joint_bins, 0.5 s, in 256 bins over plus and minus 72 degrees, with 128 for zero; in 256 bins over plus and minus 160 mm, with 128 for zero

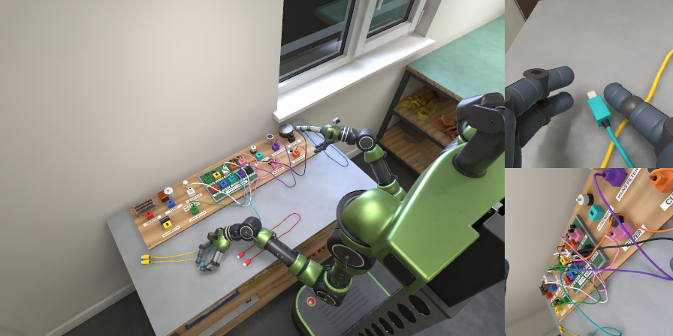R joints -7 -2 135 39 -50 144, 563 -69 1026, 68 37 -63, -44 -47 -76, 126, tips 0 -75 146, 12 74 146, -12 74 146. L joints 21 -7 111 -39 -54 140, 421 545 834, -18 89 -42, 97 8 -24, 24, tips 0 21 146, 12 -20 146, -12 -20 146. Torso joints 537. Base. Camera -55 610 1995, 51 -33 -79, -56 -83 -2

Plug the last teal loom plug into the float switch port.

128 128 128 128 128 128 255 128 128 128 128 128 128 128 128 128 124 133 119 118 121 142 48 128 128 128 128 128 128 128 128 128 128 128 128 128
